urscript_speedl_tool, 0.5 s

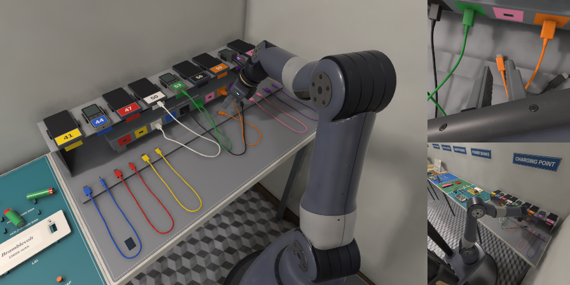R 32 533 688, -48 85 21, 40 0 92, 20. Base. Camera 597, -2 73 68, 100 2 0

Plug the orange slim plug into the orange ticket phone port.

speedl(in_tool([-0.003, -0.001, 0.003, 0.02, 0.00, -0.01]), a=5)
rq_move(209)
set_base([0.000, 0.000, 0.000])
